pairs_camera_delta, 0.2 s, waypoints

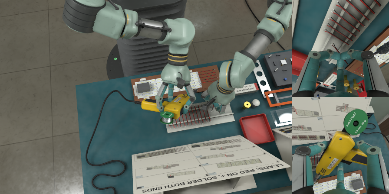R 88 33 826, -5 92 40, -89 -22 40, 63, tips 0 -42 146, 33 19 146, -34 20 146. L 268 23 975, 2 38 92, -96 -26 13, 0, tips 0 9 132, 7 -4 132, -6 -4 132. Base. Camera 951, -2 -38 -92

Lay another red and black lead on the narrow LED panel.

R: position x=+0 y=-1 z=-1 rotation rx=+0.0 ry=-0.1 rz=+0.0 grip=-15 thumb thumb_x=+1 thumb_y=+29 thumb_z=-9 index index_x=-28 index_y=-29 index_z=-17 middle middle_x=+16 middle_y=-11 middle_z=-6 | L: position x=-1 y=-34 z=+12 rotation rx=+0.5 ry=+10.2 rz=+24.8 grip=+1 thumb thumb_x=+0 thumb_y=-3 thumb_z=-2 index index_x=-4 index_y=+3 index_z=-3 middle middle_x=+4 middle_y=+3 middle_z=-3 | base forward=+0 left=+0 turn_left=+0.0
